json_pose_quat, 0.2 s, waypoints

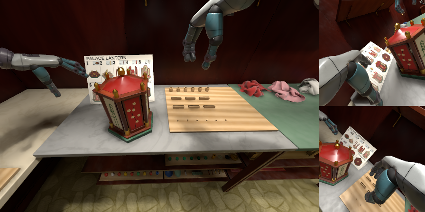R 631 -137 335, 1 3 -100, 94 35 2, 60, tips 21 17 153, 34 98 154, 9 98 154. L 725 395 206, 25 -24 -94, -66 66 -35, 119, tips 22 14 152, 30 -130 154, 6 -130 154. Base. Head -1 39. Camera 266 -2 433, 78 -2 -63, -2 -100 0
{"right": {"position": [0.631, -0.137, 0.335], "rotation": [0.003, -0.572, -0.820, -0.013], "gripper": 0.060, "thumb": [0.021, 0.017, 0.153], "index": [0.034, 0.098, 0.154], "middle": [0.009, 0.098, 0.154]}, "left": {"position": [0.725, 0.395, 0.206], "rotation": [0.072, -0.376, 0.909, -0.163], "gripper": 0.119, "thumb": [0.022, 0.014, 0.152], "index": [0.030, -0.130, 0.154], "middle": [0.006, -0.130, 0.154]}, "base": [0.000, 0.000, 0.000], "head": [-0.024, 0.676]}

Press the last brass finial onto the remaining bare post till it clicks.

{"done": true}
